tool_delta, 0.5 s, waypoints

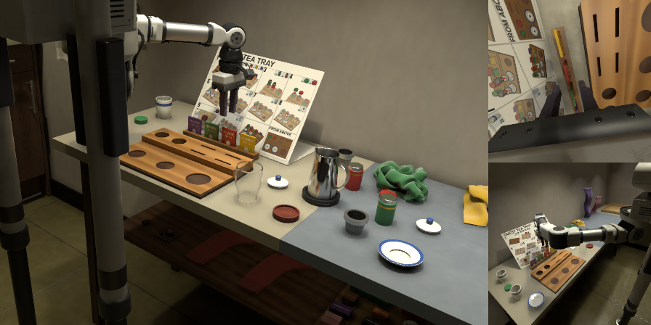R -15 477 1401, 0 100 0, -59 0 -81, 34. Base. Camera 611, 3 42 91, 100 -7 0

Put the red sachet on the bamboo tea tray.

R505492574500501500500
